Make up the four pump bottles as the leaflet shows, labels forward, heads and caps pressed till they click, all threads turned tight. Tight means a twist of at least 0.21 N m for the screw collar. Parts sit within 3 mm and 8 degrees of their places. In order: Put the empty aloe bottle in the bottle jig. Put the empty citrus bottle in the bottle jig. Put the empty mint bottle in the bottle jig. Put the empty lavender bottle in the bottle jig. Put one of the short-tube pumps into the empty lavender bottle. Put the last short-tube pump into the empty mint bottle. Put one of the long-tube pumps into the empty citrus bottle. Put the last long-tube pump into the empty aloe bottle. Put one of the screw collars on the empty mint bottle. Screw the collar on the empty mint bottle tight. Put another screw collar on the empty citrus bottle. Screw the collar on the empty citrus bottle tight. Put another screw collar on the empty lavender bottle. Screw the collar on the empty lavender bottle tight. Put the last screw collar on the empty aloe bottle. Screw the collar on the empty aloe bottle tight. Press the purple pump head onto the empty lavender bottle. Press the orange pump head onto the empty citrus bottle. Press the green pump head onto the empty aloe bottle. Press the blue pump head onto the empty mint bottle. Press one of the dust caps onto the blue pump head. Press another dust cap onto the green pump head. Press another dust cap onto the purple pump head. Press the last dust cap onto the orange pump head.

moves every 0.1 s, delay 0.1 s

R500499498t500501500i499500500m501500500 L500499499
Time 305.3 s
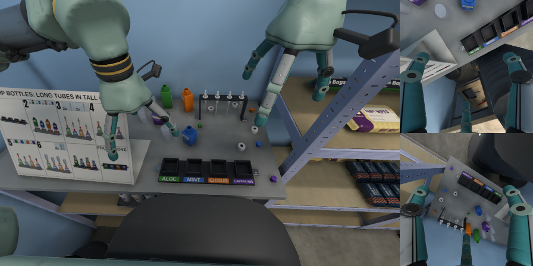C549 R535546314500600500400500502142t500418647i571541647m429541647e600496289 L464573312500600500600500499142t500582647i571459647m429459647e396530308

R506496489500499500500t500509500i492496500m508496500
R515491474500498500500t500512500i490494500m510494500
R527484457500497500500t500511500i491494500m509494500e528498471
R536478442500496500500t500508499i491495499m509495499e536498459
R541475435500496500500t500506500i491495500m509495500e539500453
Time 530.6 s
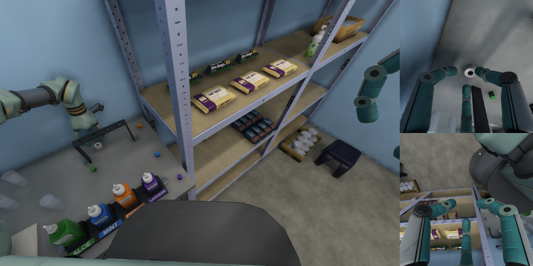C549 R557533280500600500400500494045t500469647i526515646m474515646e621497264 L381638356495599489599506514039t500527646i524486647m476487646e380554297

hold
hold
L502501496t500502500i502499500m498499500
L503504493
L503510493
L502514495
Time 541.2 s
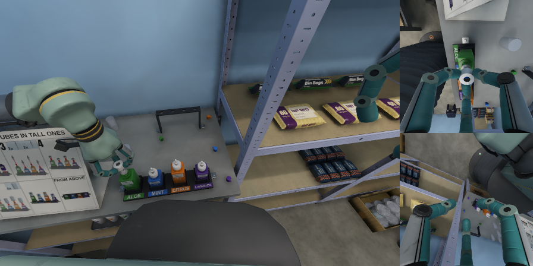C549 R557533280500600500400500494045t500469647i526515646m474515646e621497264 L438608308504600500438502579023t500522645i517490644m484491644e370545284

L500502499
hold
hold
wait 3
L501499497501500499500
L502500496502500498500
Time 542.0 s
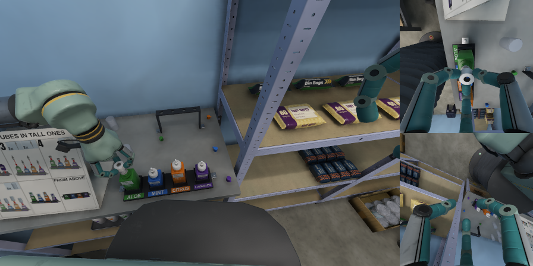C549 R557533280500600500400500494045t500469647i526515646m474515646e621497264 L438609308504600500438502579023t500522645i517490644m484491644e370546284

L502500496i481509490
hold
hold
L501499499
hold
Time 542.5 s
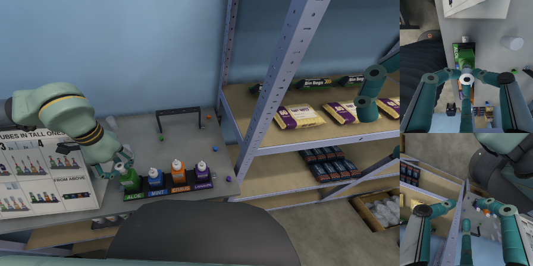C549 R557533280500600500400500494045t500469647i526515646m474515646e621497264 L439609308506600502439502579023t500521645i516490644m484491644e369547283

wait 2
L500501499
L500503499
L500506499
L500508499
L500510499
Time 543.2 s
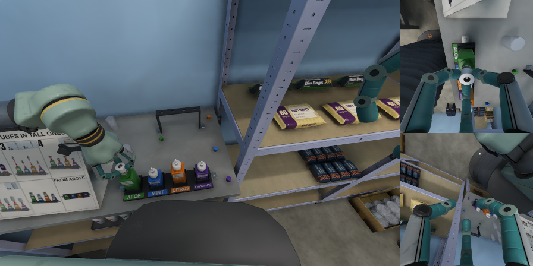C549 R557533280500600500400500494045t500469647i526515646m474515646e621497264 L439610308506600502438502579023t500521645i516490644m484491644e369547283

L501509498
L501508499
L501506499500501500500
L500505499500505500500e502499502
L500505499500512500500
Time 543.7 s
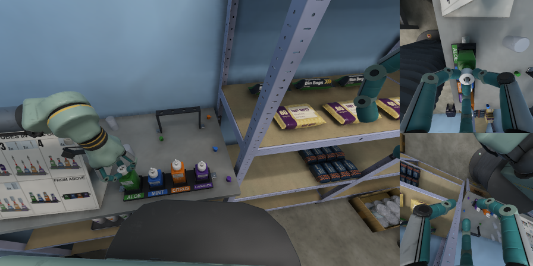C549 R557533280500600500400500494045t500469647i526515646m474515646e621497264 L439614308506600502439502579023t500521645i516490644m484491644e369549284

L500503499500528500500
L499503499500546500500t501486494i482511490
L499503499500561500500
L499501499500566500500
L500500499500551500500
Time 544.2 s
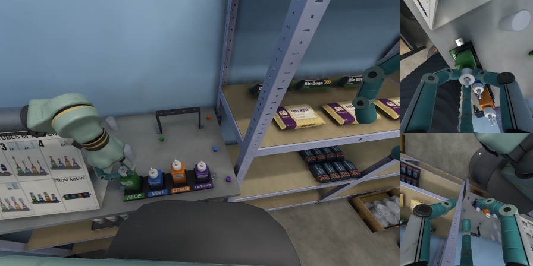C549 R557534280500600500400500494045t500469647i526515646m474515646e621497264 L438616308506600499483502599023t500522645i516489644m483492644e370548284

L500500499500531500500
hold
hold
hold
Li484511490m519509489
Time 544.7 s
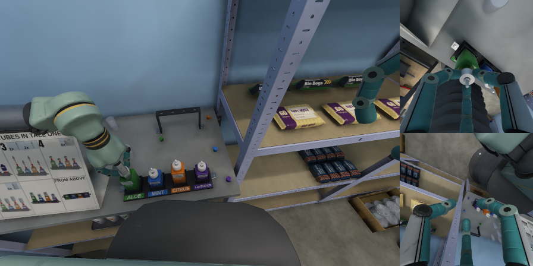C549 R557534280500600500400500494045t500469647i526515646m474515646e621497264 L438616308505600497519502598023t500522645i516490644m483492644e370547285

L500500499500503500500
L500500500500522500500e504493504
L500500500500545500500
L500500500500563500500
L501500500501572500500
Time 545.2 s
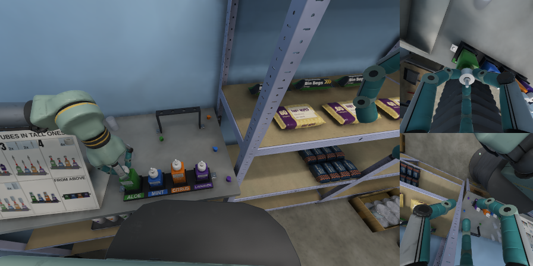C549 R557533280500600500400500494045t500469647i526515646m474515646e621497264 L438616308504600496544502590023t500522645i516490644m484491644e371545286

L501500500500576500500
L501500500500577500500e510484511
L501501500500577500500
L501501500500577500500
L501501499500578500500
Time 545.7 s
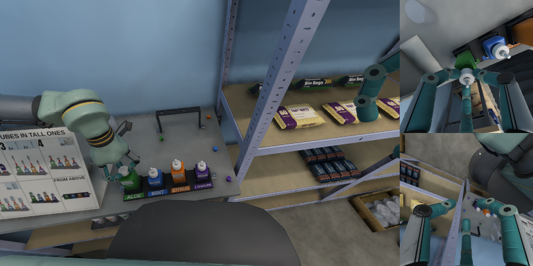C549 R557533280500600500400500494045t500469647i526515646m474515646e621497264 L438616308499600494599502512023t500521645i516490644m484491644e374539289

L501501499500578500500e511483508
L501500499500578500500
L501500499500578500500
L501501499500578500500
L500501498500578500500e503495501
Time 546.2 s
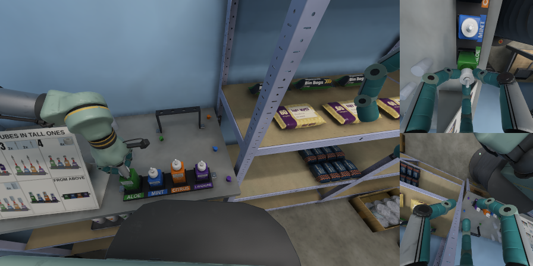C549 R557533280500600500400500494045t500469647i526515646m474515646e621497264 L438615308494600498561502421023t500522645i516490644m484491644e378533292

L500501498500577500500e497501498
L500501498500577500500
L500501498500577500500e497500496
L500500498500574500500t500489495i487509493m514507493
L501500498500554500500t500496499i495503498m505503498
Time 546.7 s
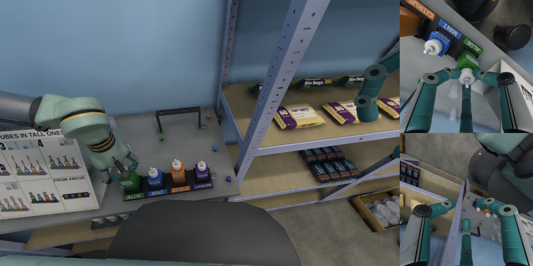C549 R557533280500600500400500494045t500469647i526515646m474515646e621497264 L438616308496600504465502407023t500522645i516490644m484491644e377531291

L500500498500530500500t500501500i501500500m499500500
L500499498497511499500t500502500i502499500m499499500
L499498498495497497500t500503500i503499500m498498500
L499498499495475497500
L500498499497453497500
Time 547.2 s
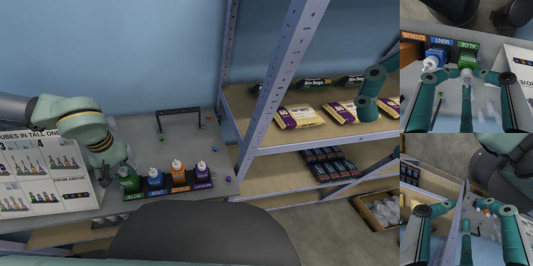C549 R557533280500600500400500494045t500469647i526515646m474515646e621497264 L438616308499600502436501423029t500525645i519489644m481490644e376530289

L500499498499436499500t500499500
L500498499500428499500
L500499499500425500500
L500499499500423500500e497512500
L501499499500423500500
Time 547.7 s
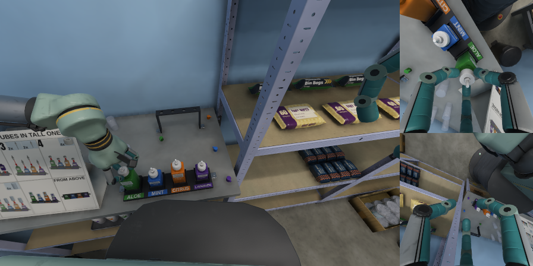C549 R557533280500600500400500494045t500469647i526515646m474515646e621497264 L438616308500600500516500401030t500524645i520488644m481489644e374535288

L501499499501423500500
L501499499501423500500
L500499499500423500500
L500499499500423500500
L500499499500423500500e498511500
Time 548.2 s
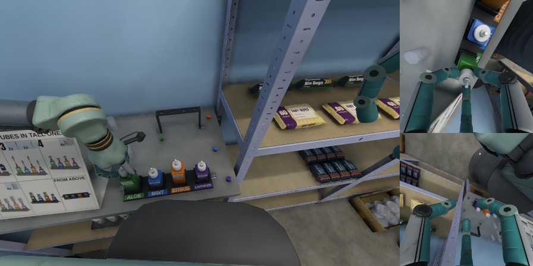C549 R557533280500600500400500494045t500469647i526515646m474515646e621497264 L438616308500600500593500462030t500524645i520488644m481489644e373541288

L500499499500423500500
L500499499501423500500
L500499499500423500500
L501498499501423500500
L500499499500423500500
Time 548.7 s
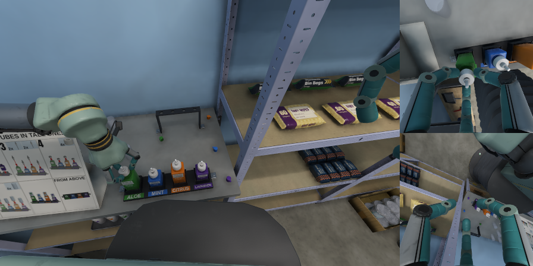C549 R557533280500600500400500494045t500469647i526515646m474515646e621497264 L438616308500600500580500559030t500524645i520488644m481489644e372545288

L500499499500423500500e499511500
L500499499500423500500
L500499499500423500500
L500499499500423500500
L500499499500422500500
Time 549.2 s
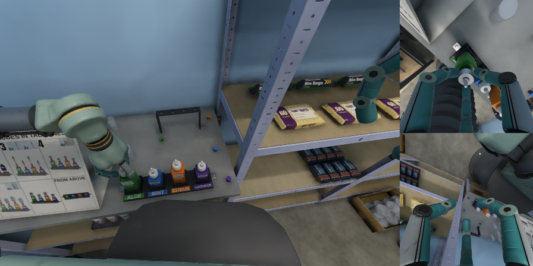C549 R557534280500600500400500494045t500469647i526515646m474515646e621497264 L438616308500600500491500600030t500524645i520488645m481489644e372550287

L500499499500422500500t500502501i502499501m498499501e500513500
L500499499500423500500
L500499499500423500500t500503500i503498501m496498501
L500499499500423500500t500499501i500500502m499500502
L500499499500423500500t500496499i496502499m504502499e501513500
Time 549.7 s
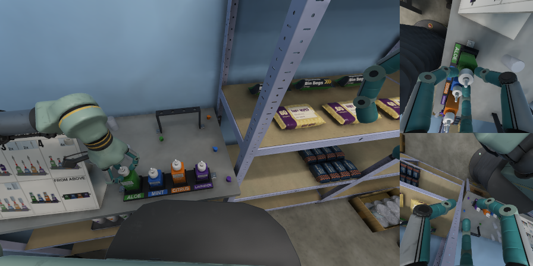C549 R557534280500600500400500494045t500469647i526515646m474515646e621497264 L438616308500600500410500543035t500526646i522487645m478488645e371556287

L500499499500426500500t500499501i499501501m501500501
L500499498500440500500t500495499i494504498m506503498
L501499499500458500500t500491497i488507495m511507495
L501499498500476500500t500496501i497501501m502502501
L501498499t500495498i493503497m506504498
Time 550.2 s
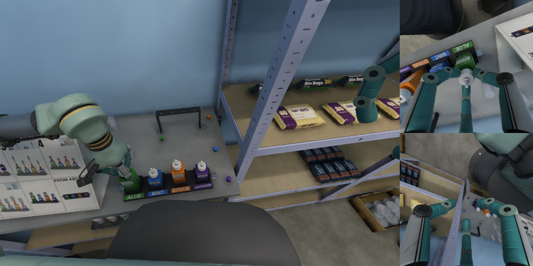C549 R557534280500600500400500494045t500469647i526515646m474515646e621497264 L438616308500600500407500463026t500522646i518490645m482489645e371560286

Lt500488494i485508492m514509492
Lt500483491i479511487m520513487
L500499499t500485492i480510488m519512488
Lt500484492i480510488m519512488
hold
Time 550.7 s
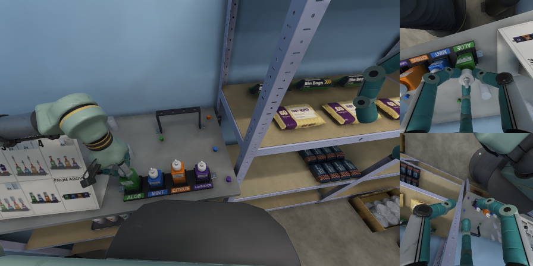C549 R557534280500600500400500494045t500469647i526515646m474515646e621497264 L438616308500600500410500457024t500520645i517491645m483490645e372561287

Li479510488
Lm519513488
hold
L500499499500504500500
L500500499500523500500
L500500499500545500500
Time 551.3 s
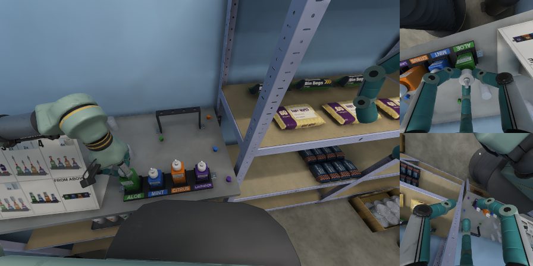C549 R557534280500600500400500494045t500469647i526515646m474515646e621497264 L438616308500600500409500459024t500520645i517491645m483490645e372561287

L501500499501564500500e501488502
L501500499501573500500
L500500499501576500500
L500500499500577500500
L500500499500578501500e501485503
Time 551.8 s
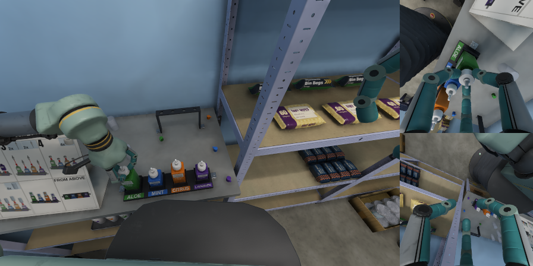C549 R557533280500600500400500494045t500469647i526515646m474515646e621497264 L438616308500600500409500541024t500520645i517490645m483490645e371557287

L501500500500578501500
L501500499500578500500
L500500499500578500500
L500500499500578500500
L500500499500578500500e503486502
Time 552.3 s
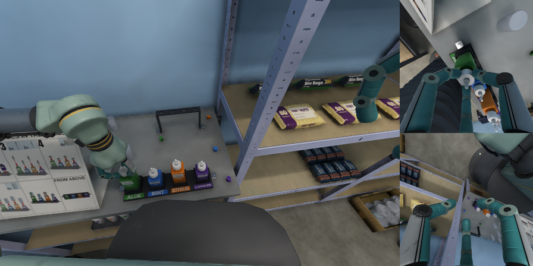C549 R557534280500600500400500494045t500469647i526515646m474515646e621497264 L438616308500600500489500599024t500520645i517490645m483490645e372552287

L500500499500578500500
L500500499500578500500
L500500499500577500500i481512489m520512488
L500500499500578500500
L501500499500578500500e503486503
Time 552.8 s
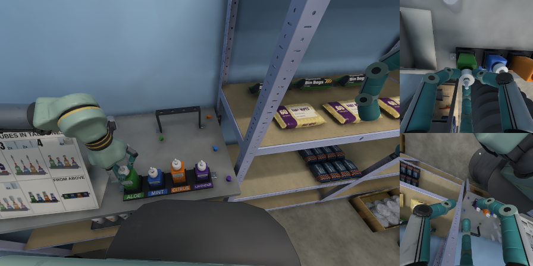C549 R557533280500600500400500494045t500469647i526515646m474515646e621496264 L438616308500600500580500560023t500520645i517491645m483490645e372546288

L501500499500578500500
L501500499500578500500
L500500499500578500500
L500500499500578500500
L500500499500578500500
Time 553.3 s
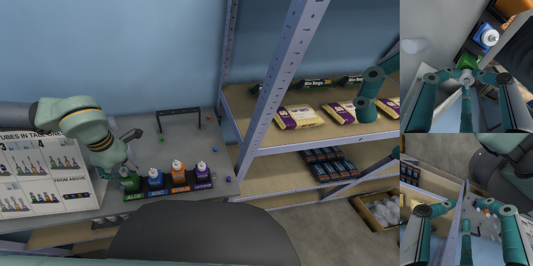C549 R557534280500600500400500494045t500469647i526515646m474515646e621497264 L438617308500600500593500462023t500520645i517491645m483490645e373542288

L500500499500578500500e505485502
L500500499500578500500i480510489
L500500499500578500500
L501500498500578500500
L501500499500577500500
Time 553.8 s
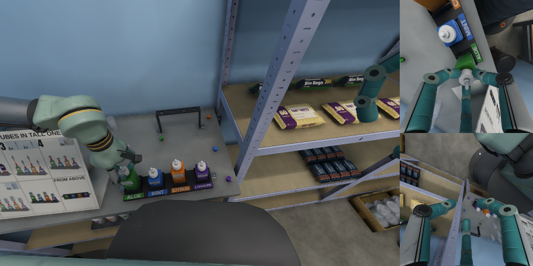C549 R557533280500600500400500494045t500469647i526515646m474515646e621497264 L438617308500600500514500401024t500520645i517490645m483490645e374536289

L500499499500573500500t500488495i485508492m516509492
L500500499500553500500t500496499i495503498m506503498
L500499499t500501500i501500500m499500500
L500499498500511500500t500502500i502499500m498499500
L500498498500497500500t500503500i503499500m498499500
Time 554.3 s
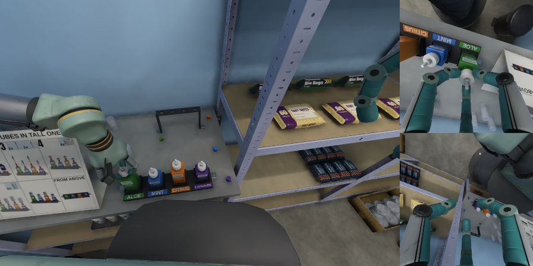C549 R557533280500600500400500494045t500469647i526515646m474515646e621497264 L438617308500600500443500418027t500522646i518490645m481489646e375532289

L500498498500475500500t500503500i503498500m497498500e499501500
L500498499500453500500t500503500
L500498499500436500500t500501500
L501498499500428500500t500502500i503498500m498499500
L500499499500425500500t500502501i503498501m498499501
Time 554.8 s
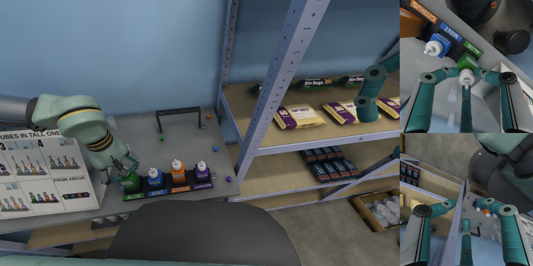C549 R557533280500600500400500494045t500469647i526515646m474515646e621497264 L438616308500600500485500401034t500526646i521488645m478487646e375533289

L500499499500423500500t500503501i503498501m497499501
L500499499500423500500i502499501m498499501e498512500
L501499499500423500500
L501499499500423500500m499499500
L501499499501423500500
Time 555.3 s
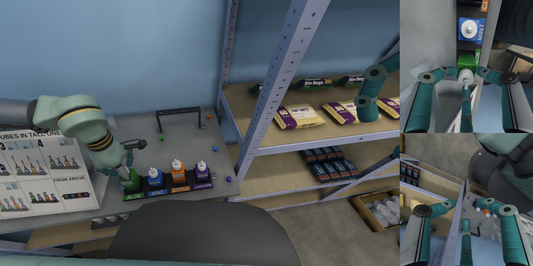C549 R557533280500600500400500494045t500469647i526515646m474515646e621497264 L438616308500600500576500435040t500528647i524486646m476486647e374538288

L500499499500423500500
L500499499500423500500
L500499499500423500500e498512500
L500499499500423500500
L500499499500423500500
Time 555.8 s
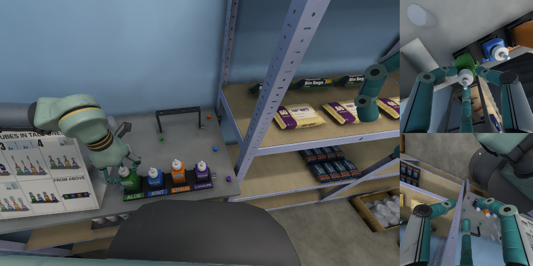C549 R557533280500600500400500494045t500469647i526515646m474515646e621497264 L438616308500600500595500532041t500529647i524486646m475486646e373544288

L500499499500423500500
L500499499500423500500
L500499500501423500500e500511500
L500499499500423500500
L500499499500423500500
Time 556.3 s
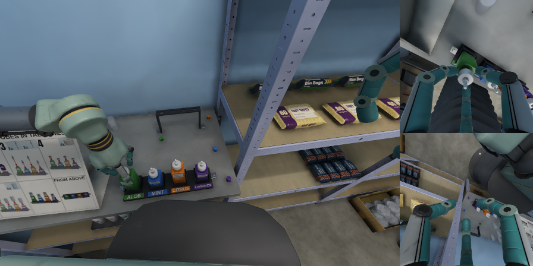C549 R557533280500600500400500494045t500469647i526515646m474515646e621496264 L438616308500600500522500598041t500529647i524486646m475486646e372549287

L500498499500422500500
L500498499500422500500
L500499499500423500500
L500499498500423500500e500511500
L500499499500423500500
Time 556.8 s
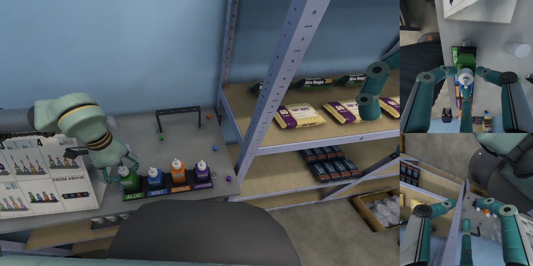C549 R557533280500600500400500494045t500469647i526515646m474515646e621496264 L438616308500600500428500569041t500529647i524486646m475486646e371553287

L500499499500423500500t500496500i497502500m503502500
L500499499500423500500t500496499i496502499m504502499
L500499499500426500500t500490497i489507496m511507496
L500499498500440500500t500498499i498501499m502501499
L500499499500458500500t500494498i493504497m507504497
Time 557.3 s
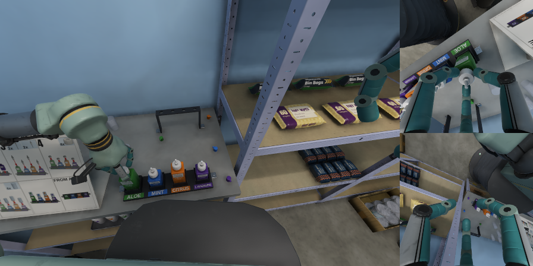C549 R557533280500600500400500494045t500469647i526515646m474515646e621497264 L438616308500600500403500475027t500522645i518490645m481489645e371559287

L500499498500476500500t500488495i486507493m513508493
Lt500483493i479511489m520512489
hold
hold
hold
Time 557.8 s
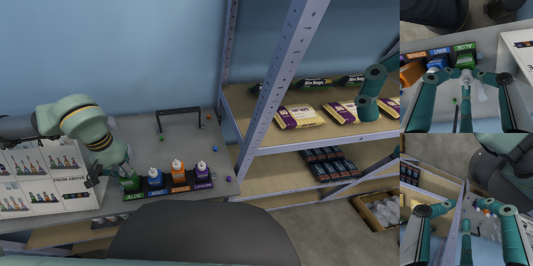C549 R557533280500600500400500494045t500469647i526515646m474515646e621497264 L438616308500600500414500449024t500520645i517490644m483490644e372561287

hold
L501500500500523500500
L501500500500547500500e500489502
L501501499500567500500
L501500499500575500500
L500500499500577500500
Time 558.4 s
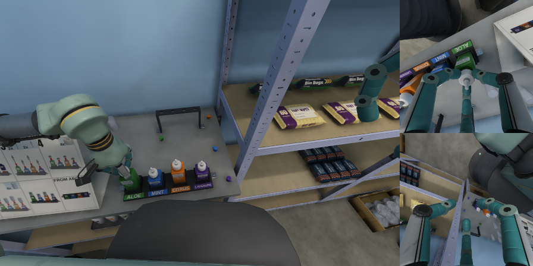C549 R557533280500600500400500494045t500469647i526515646m474515646e621497264 L438616308500600500402500483023t500520645i516490644m482491644e372559287

L500500499500579500500
L500500499500579500500
L500500499500579500500i483512490m520509490e500486502
L500500499500579500500
L501500499500579500500
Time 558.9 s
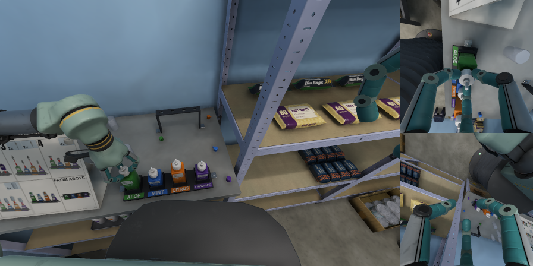C549 R557533280500600500400500494045t500469647i526515646m474515646e621497264 L438617308500600500435500576023t500520645i516490644m482491644e371554287

L501500499500580500500
L500500499500579500500
L500500498500579500500e501484501
L500501498500579500500
L500500499500580500500
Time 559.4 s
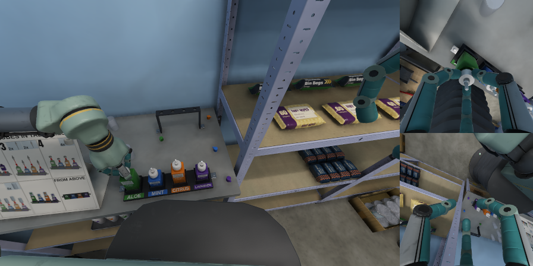C549 R557534280500600500400500494045t500469647i526515646m474515646e621497264 L438617308500600500534500594023t500520645i516490644m482490644e372549287

L500500499500580500500
L500500499500579500500
L500500499500579500500
L500500498500579500500
L500500498500579500500e504485502
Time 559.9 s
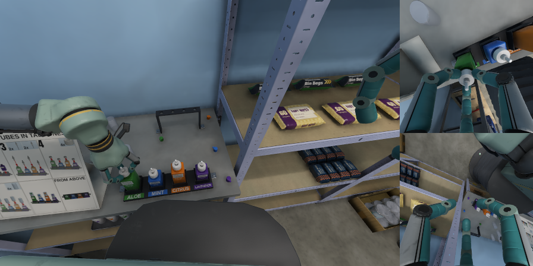C549 R557534280500600500400500494045t500469647i526515646m474515646e621497264 L438617308500600500599500517023t500520645i516490644m482490644e372544288

L500500498500579500500
L500500499500579500500
L500500499500579501500
L500500499500579500500
L500500499500580500500t500485493i484512490m520508490
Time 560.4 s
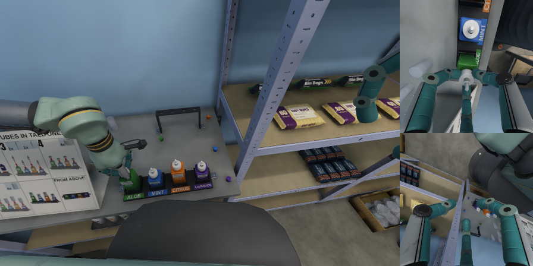C549 R557534280500600500400500494045t500469647i526515646m474515646e621497264 L438617308500600500564500423023t500520645i516490644m482490644e374538288

L500500499500580500500e507484503
L500500499500580500500
L500500499500575500500t500489495i487509493m515507493
L500500499500554500500t500496498i495503498m505502498
Lt500501500i500499500m499500500
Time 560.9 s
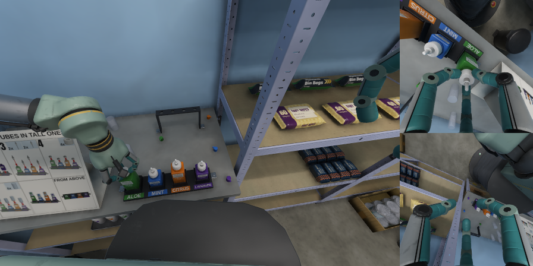C549 R557533280500600500400500494045t500469647i526515646m474515646e621497264 L438617308500600500465500406023t500520645i517490644m483490644e375532289

L500499499501511500500t500502500i502499500m498499500
L500498499500497500500t500503500i503499500m498498500
L500498499500475500500t500503500i503499500m498498500
L500498499500453500500
L500498499500435500500t500503501i503498501m498499501
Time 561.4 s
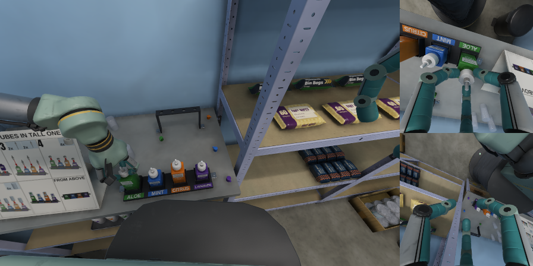C549 R557533280500600500400500494045t500469647i526515646m474515646e621497264 L438617308500600500447500415030t500524645i519489645m480488645e376531289

L500499499500427500500t500503501i504498501m497498501
L501499498500424500500t500503501e496512500
L501499499500423500500t500503501i503499501m497498501
L501499499501423500500i502499501
L500499499500422500500
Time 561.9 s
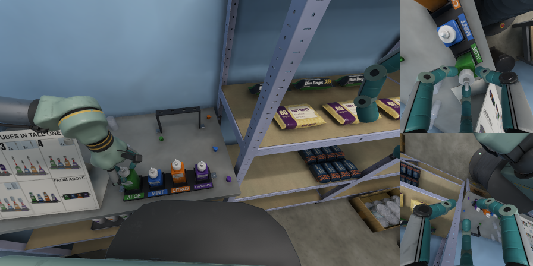C549 R557533280500600500400500494045t500469647i526515646m474515646e621497264 L438617308500600500535500406039t500528646i524486646m476486646e374537289

L500499499500422500500
L500499499500422500500
L500499499500422500500e499512500
L500499499500422500500
L500499499500423500500
